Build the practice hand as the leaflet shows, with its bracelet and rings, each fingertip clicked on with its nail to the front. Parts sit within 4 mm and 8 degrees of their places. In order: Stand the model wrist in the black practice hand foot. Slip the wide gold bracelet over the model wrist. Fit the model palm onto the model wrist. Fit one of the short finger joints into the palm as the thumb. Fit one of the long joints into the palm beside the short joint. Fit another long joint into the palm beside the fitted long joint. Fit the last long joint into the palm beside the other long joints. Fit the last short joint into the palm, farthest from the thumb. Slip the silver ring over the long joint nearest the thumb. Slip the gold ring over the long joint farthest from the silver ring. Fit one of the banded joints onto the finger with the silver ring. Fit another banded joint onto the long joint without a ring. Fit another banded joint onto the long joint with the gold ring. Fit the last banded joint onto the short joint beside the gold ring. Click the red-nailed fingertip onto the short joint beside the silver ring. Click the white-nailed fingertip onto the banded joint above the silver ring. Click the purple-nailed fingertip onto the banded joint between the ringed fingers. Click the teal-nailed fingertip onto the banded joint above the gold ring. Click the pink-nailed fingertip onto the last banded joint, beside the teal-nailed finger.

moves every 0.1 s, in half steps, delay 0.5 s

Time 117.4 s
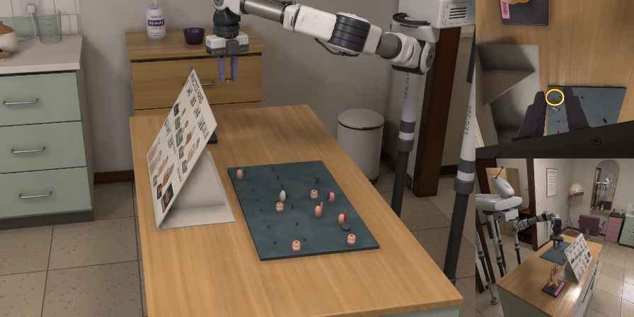C525 R491646689501600500591500541024e567600637

R438522571500514502500e458524591
R459516545500510502500e475516563
R475510525500506502500
R486506510
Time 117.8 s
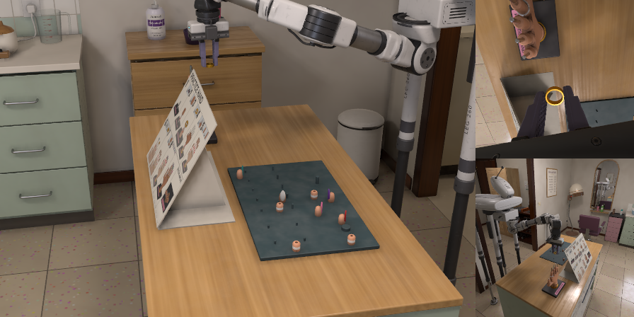C525 R477642709501600500596499527024e552600657

R492502504
hold
R500500500
hold
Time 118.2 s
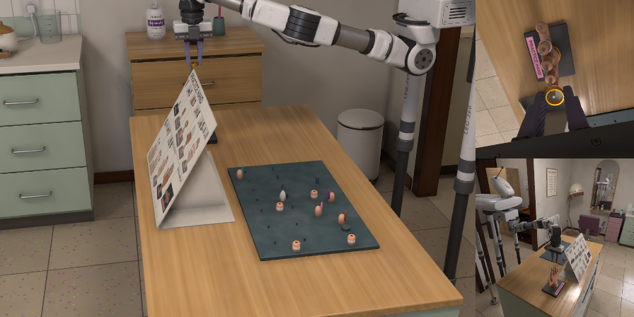C525 R466646723500600500598500518024e542604677

R500500500
hold
hold
R502508496502500500500
R502516494506500500500
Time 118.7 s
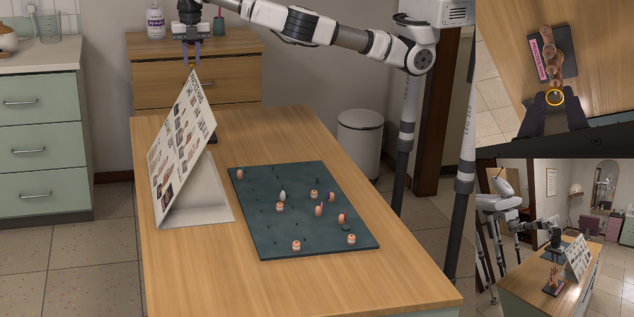C525 R465647724500600500598500518024e542605679

R500524494510500502500
R500528496514500502500
R500530498518500502500
R500528498522500502500
R502526498524500505500
R502520498522500504500e513522454
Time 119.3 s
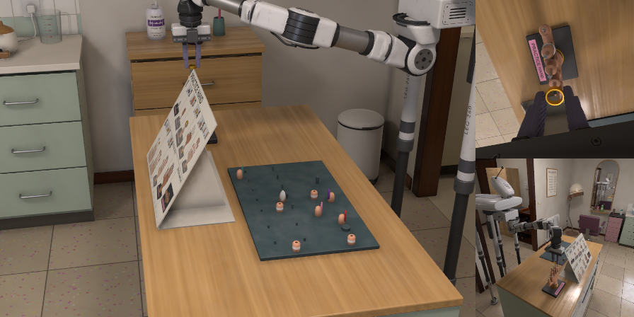C525 R465649723500600502598500518024e542606677

R500514500514500502500
R500510500
R500508504
R498504506498500500500
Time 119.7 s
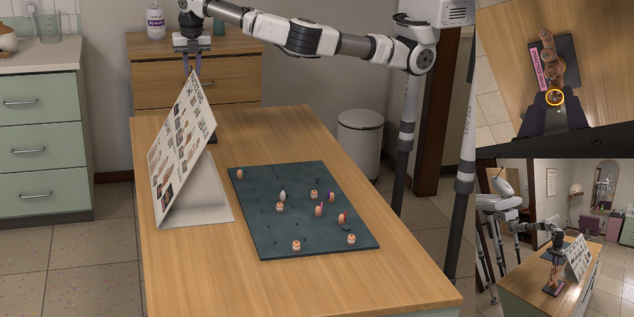C525 R465655722497599516598500518024e543611669

R498504506486500498500
R500506502474500495500
R500506502468500495500
R500506500468500495500
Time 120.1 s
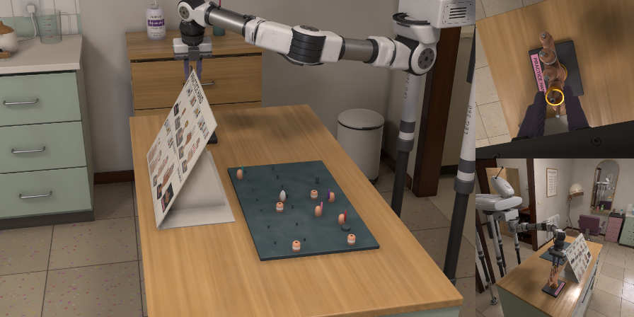C525 R465658722496597524598500517024e544615663

R500506498478500498500
R500506498
R500504498
hold
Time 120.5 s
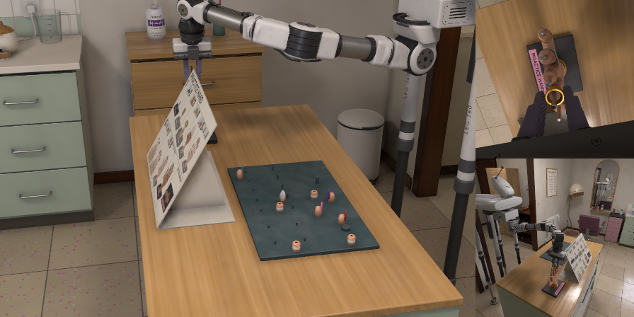C525 R465659723498599512598500518024e543613668

hold
R500500500
R500502500
R500508500
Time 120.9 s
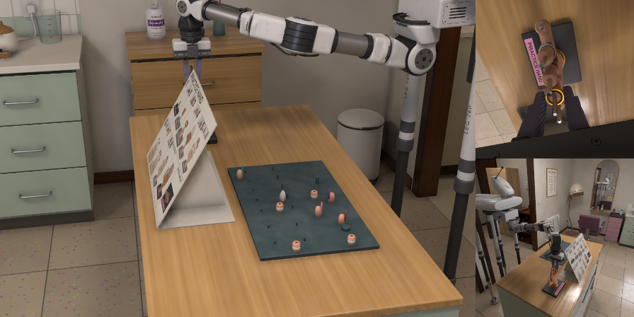C525 R465660723500600499598500518024e541611675

R500518500e500502498
R500532500e500510494
R500538498e498514494
R500534500
R500522500500500500511
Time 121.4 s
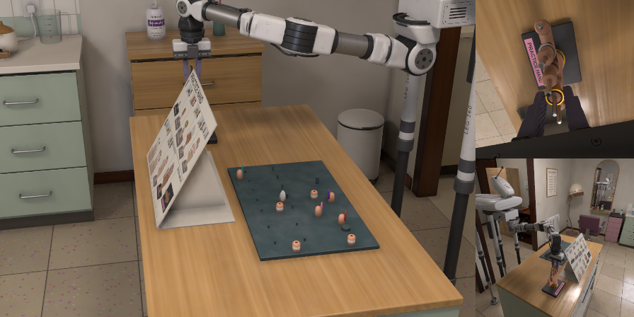C525 R465660723500600500598500518024e541612675

R500510500
R500504500
R500502500
hold
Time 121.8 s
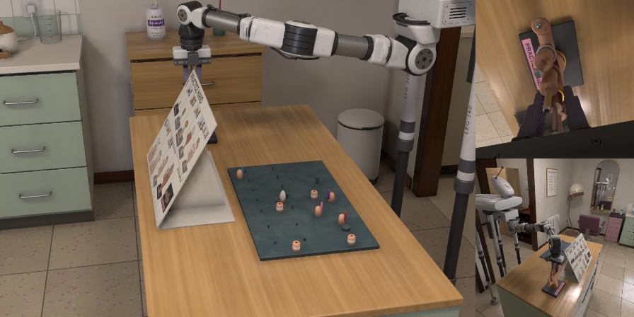C525 R465667723500600500598500518024e541613674

hold
hold
hold
hold
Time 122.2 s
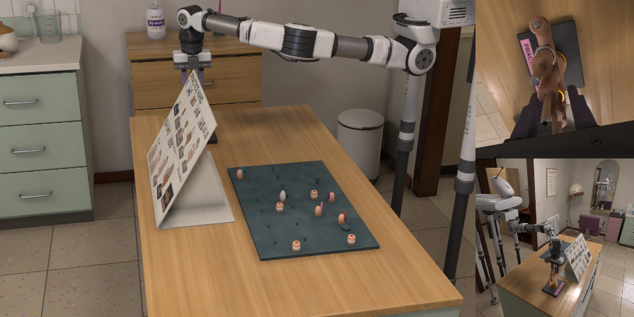C525 R465669723500600500598500518035e541615673

R500488500
R500472500
R500446500
R500424500
R502416498e504460516
R508422496500500500497e510458508
R526446485500498500500e517468476
R545470471500494500500e525476445
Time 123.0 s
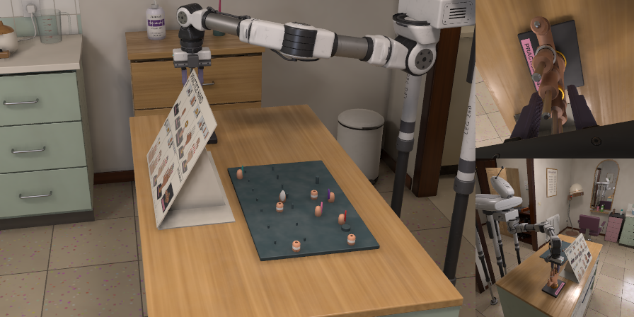C525 R465666723500600500598500518035e541614674

R559492457500492498500e536482423
R569508451500490498500e542490413
R579526442500490498500e552498401
R587536432500488500500e564502393
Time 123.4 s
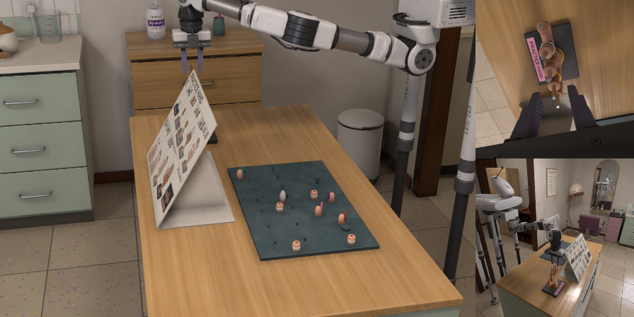C525 R466651722499600500598501518035e542607676

R594542422500488500500e572508394
R594544418502486498500e580508400
R590544416502486498500e584510408
R588544414500486498500e588514416
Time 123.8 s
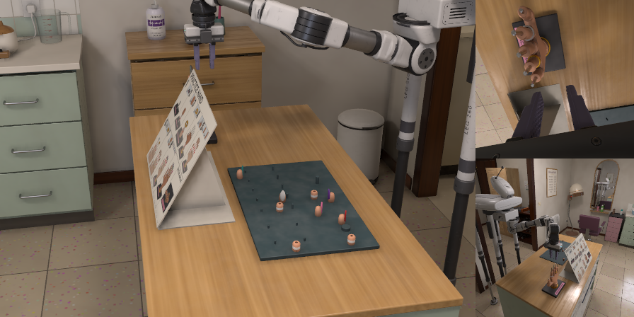C525 R477648715500600500597501523032e549603662

R586544412500486498500e594518422
R582546408500486498500e600520428
R578544406500486498500e603520436
R574544404500488498500e605520444
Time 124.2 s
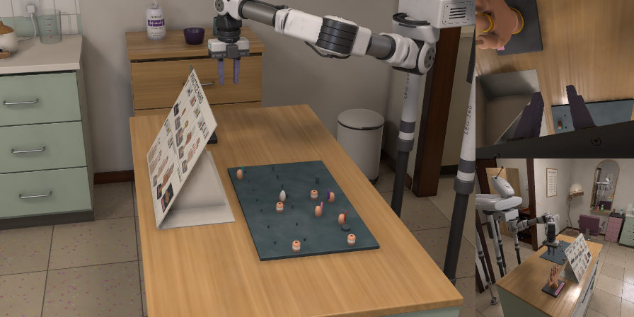C525 R495655700499600500595501531032e563603640

R570544401500488498500e607522452
R568544397500486500500e609524460
R564544397500486500500e607522470
R560542395500486500500e602524478
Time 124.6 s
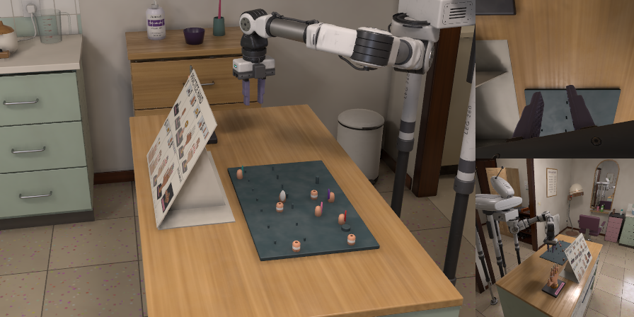C525 R513664682499600500592501540032e582607624

R556542393500488498500e596528484
R552542389500488498500e592524490
R548542389500488500500e578522498
R544542391498488500500e570522499
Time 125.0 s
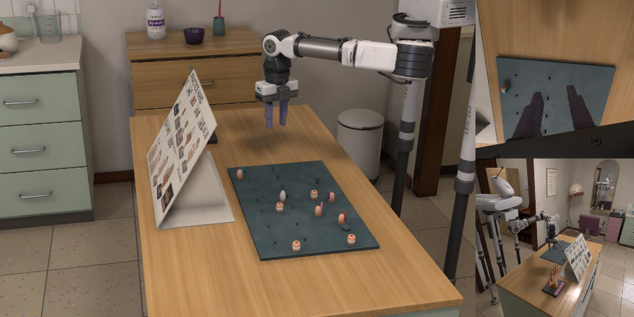C525 R528674661499600500587500549032e605611614

R538540403498488500500e554524501
R530540421500490500500e540524501
R517534452500494500500e522520500
R506526480e504508500
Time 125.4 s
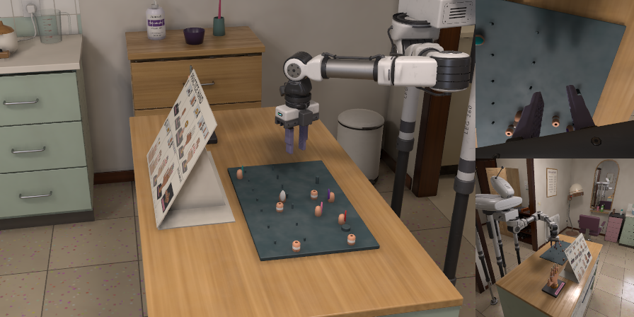C525 R540683639500600500582500557032e625617610

R500514494e496502500
R500506498e496500500
Re498502500
hold
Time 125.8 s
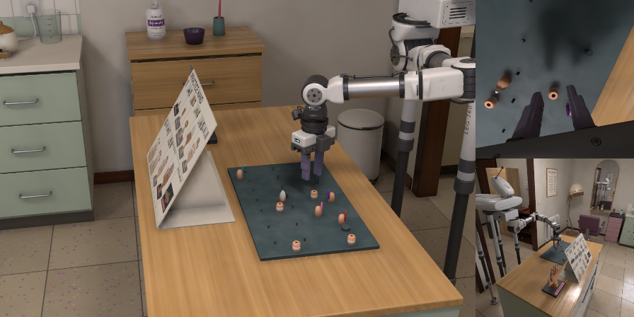C525 R548691619500600500578500563032e637622610

R500500500
hold
hold
R500512500
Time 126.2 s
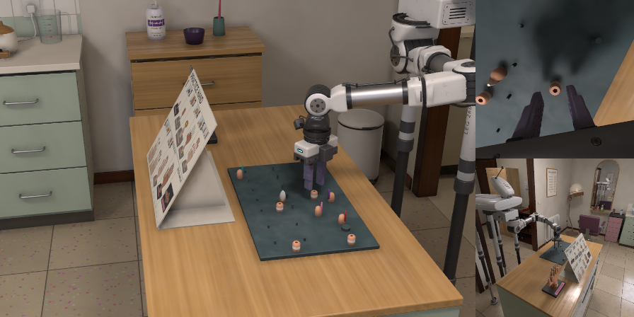C525 R549695616500600500577500564032e638623610

R500524500
R500530500
R500528500500500500468
R500520500
hold
R500502500
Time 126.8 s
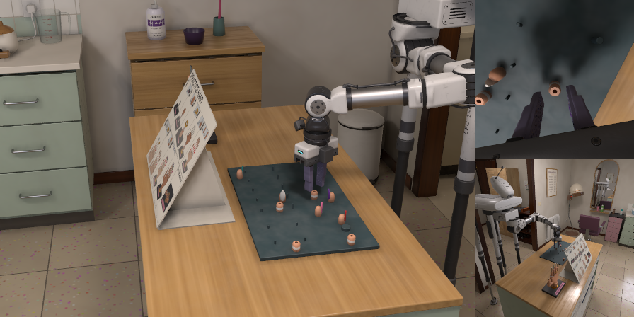C525 R549697616500600500577500564032e638625610

hold
hold
hold
hold
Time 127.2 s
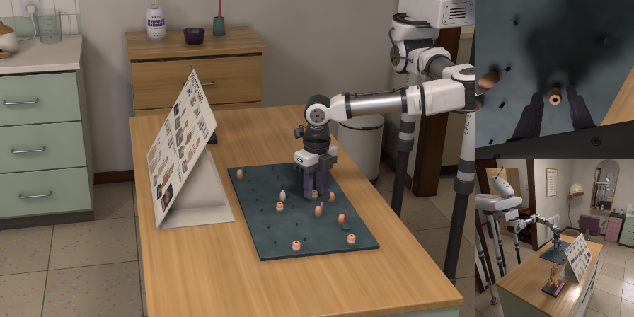C525 R549701616500600500577500564032e638627610

R500488500
R496476506
R483460524500502500500
R467452547500506500500e460472499
R448448573500510500500e436468499
R436446589500512500500e420470500
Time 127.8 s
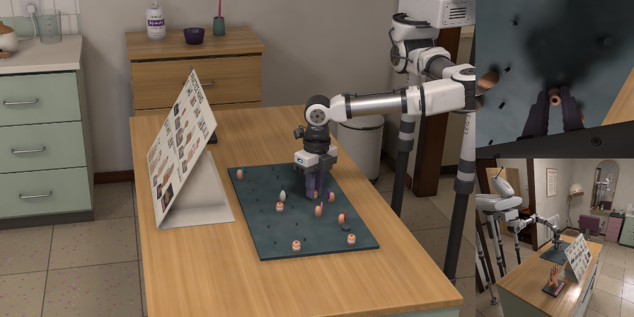C525 R549701616500600500577500564017e638627610

R430446597500512500500e408474504
R430448599500512500500e404472510
R432446599500512500500e402474516
R430446599500512500500e402474522
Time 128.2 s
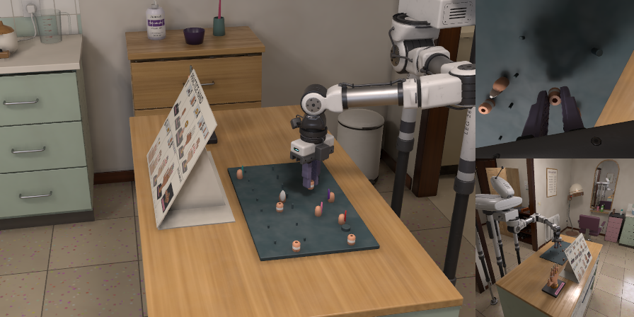C525 R546694620500600500578500562017e634623610

R430446599502512500500e401476528
R430446599502512500500e399476536
R430448599500512500500e399474544
R430448599500512500500e401474552
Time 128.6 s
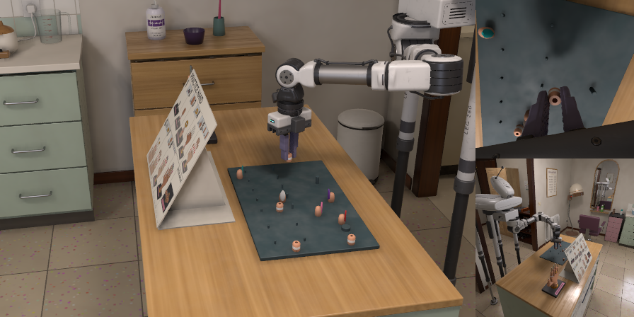C525 R532683640500600500583500556017e617617610

R430448599500512500500e405476558
R430446599500512502500e409474566
R430450599500512502500e410480572
R428454600500512502500e414482580
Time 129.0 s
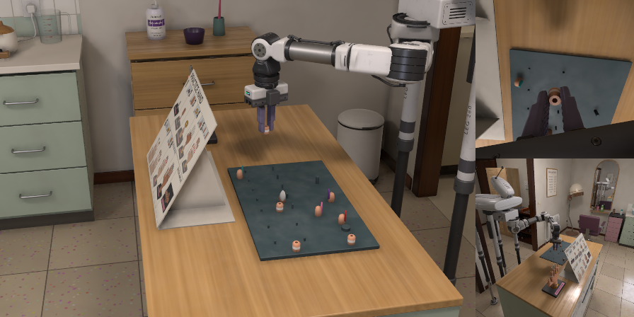C525 R515670663500600500588500547017e590610619

R428460602500514500500e416486588
R426462602500514500500e420488596
R426462602500512502500e426492602
R426464602500512502500e432494613
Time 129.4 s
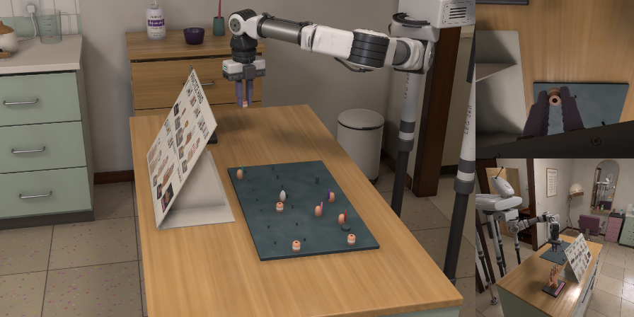C525 R503661681500600500592500540017e575606628

R426466604500512502500e437498623
R426468602500512502500e445500633
R434478593500512502500e457502629
R442488579500510502500
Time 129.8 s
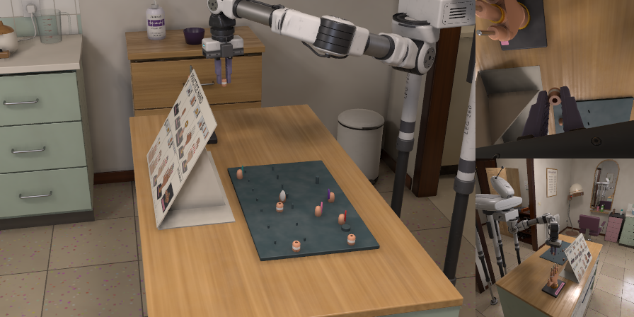C525 R487652702501600500595499531017e558603647

R459494553500508502500
R475498531
R488500512
R494500504
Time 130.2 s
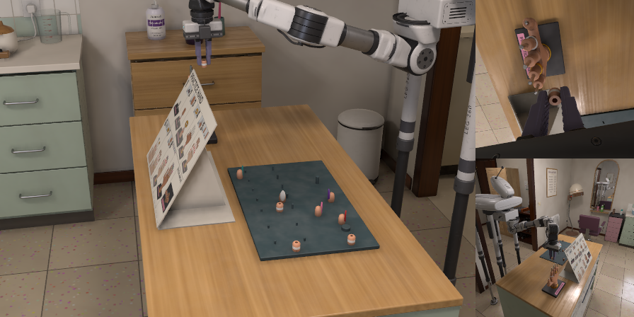C525 R471644726501600500598499522017e542603679

hold
hold
R500502500
hold
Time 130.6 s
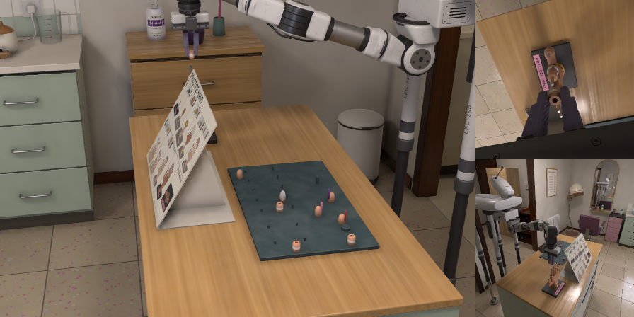C525 R464642736500600500598500517017e540604692

hold
hold
R500510498
R502522496
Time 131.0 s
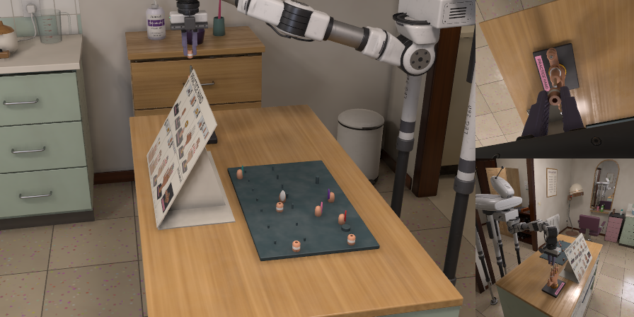C525 R463642736500600500598500517017e540604694

R502528494
R500526496
R500522498
R500518500
R500510498
